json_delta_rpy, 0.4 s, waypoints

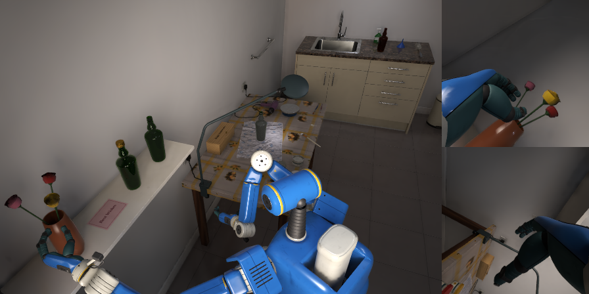R 468 -9 205, 59 -72 -36, 77 64 0, 96, tips 15 -11 123, 21 104 124, 4 104 125. L 456 688 682, 91 -32 28, -28 -94 -19, 26, tips 15 -27 124, 21 -67 125, 4 -67 125. Base. Camera -342 654 1398, 63 -50 -59, -66 -75 -7

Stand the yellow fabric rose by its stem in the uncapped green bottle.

{"right": {"thumb": {"thumb_x": 0.1, "thumb_y": 0.1, "thumb_z": 0.0}, "index": {"index_x": -0.1, "index_y": 0.5, "index_z": 0.9}, "middle": {"middle_x": 0.0, "middle_y": 0.6, "middle_z": 0.7}}, "left": {"position": {"x": 41.9, "y": -26.9, "z": 21.0}, "rotation": {"roll": -8.6, "pitch": -0.7, "yaw": 23.8}, "thumb": {"thumb_x": 0.1, "thumb_y": 0.1, "thumb_z": -0.3}, "index": {"index_x": 0.0, "index_y": 0.5, "index_z": 0.1}, "middle": {"middle_x": 0.0, "middle_y": -0.3, "middle_z": 0.0}}, "base": {"forward": 0.0, "left": 0.1, "turn_left": 0.0}}
